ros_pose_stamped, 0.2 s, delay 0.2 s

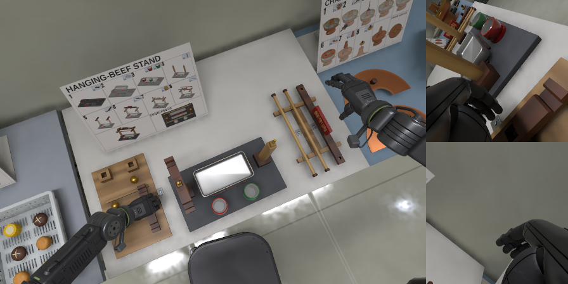R 521 -340 372, 34 3 -94, 94 8 34, 81, tips 9 -12 102, 18 86 105, 3 84 105, -10 84 102, -23 83 89. L 407 243 60, 19 8 -98, -14 99 5, 42, tips 12 -13 104, 18 -67 105, 4 -67 105, -10 -67 102, -23 -69 92. Base. Camera 295 45 1047, 27 -7 -96, -25 -97 0
right_pose: {position: {x: 0.5214, y: -0.3404, z: 0.3723}, orientation: {x: 0.665, y: 0.726, z: 0.128, w: 0.116}}
right_gripper: {position: 0.0806}
right_thumb: {thumb_x: 0.0088, thumb_y: -0.0116, thumb_z: 0.1025}
right_index: {index_x: 0.0176, index_y: 0.0858, index_z: 0.1052}
right_middle: {middle_x: 0.0032, middle_y: 0.0840, middle_z: 0.1051}
right_ring: {ring_x: -0.0104, ring_y: 0.0835, ring_z: 0.1023}
right_little: {little_x: -0.0235, little_y: 0.0828, little_z: 0.0885}
left_pose: {position: {x: 0.4066, y: 0.2430, z: 0.0598}, orientation: {x: -0.070, y: 0.992, z: 0.032, w: 0.099}}
left_gripper: {position: 0.0416}
left_thumb: {thumb_x: 0.0123, thumb_y: -0.0127, thumb_z: 0.1043}
left_index: {index_x: 0.0177, index_y: -0.0669, index_z: 0.1051}
left_middle: {middle_x: 0.0037, middle_y: -0.0669, middle_z: 0.1052}
left_ring: {ring_x: -0.0104, ring_y: -0.0672, ring_z: 0.1022}
left_little: {little_x: -0.0229, little_y: -0.0689, little_z: 0.0918}
base: {forward: 0.0000, left: 0.0000, turn_left: 0.000}

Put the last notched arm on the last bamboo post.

right_pose: {position: {x: 0.5210, y: -0.3403, z: 0.3724}, orientation: {x: 0.665, y: 0.726, z: 0.129, w: 0.117}}
right_gripper: {position: 0.0802}
right_thumb: {thumb_x: 0.0088, thumb_y: -0.0112, thumb_z: 0.1030}
right_middle: {middle_x: 0.0037, middle_y: 0.0839, middle_z: 0.1052}
right_ring: {ring_x: -0.0104, ring_y: 0.0833, ring_z: 0.1023}
right_little: {little_x: -0.0232, little_y: 0.0825, little_z: 0.0882}
left_pose: {position: {x: 0.4099, y: 0.2445, z: 0.0332}, orientation: {x: -0.070, y: 0.992, z: 0.033, w: 0.101}}
left_gripper: {position: 0.0420}
left_thumb: {thumb_x: 0.0127, thumb_y: -0.0127, thumb_z: 0.1045}
left_index: {index_x: 0.0178, index_y: -0.0673, index_z: 0.1051}
left_middle: {middle_x: 0.0037, middle_y: -0.0670, middle_z: 0.1049}
left_ring: {ring_x: -0.0104, ring_y: -0.0666, ring_z: 0.1022}
left_little: {little_x: -0.0227, little_y: -0.0694, little_z: 0.0921}
base: {forward: 0.0002, left: -0.0001, turn_left: 0.000}
